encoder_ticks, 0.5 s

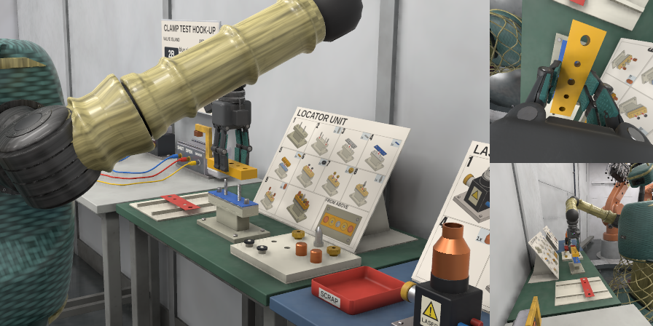R joints 118 21 66 105 114 72 -6, 674 55 164, 0 1 -100, 98 -17 0, 44. Torso joints 575. Camera -411 -1201 520, 65 73 -21, 74 -67 0
3396,2292,2801,3238,3340,2868,1978,44,575

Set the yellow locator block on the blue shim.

3403,2321,2791,3280,3332,2863,1988,36,575
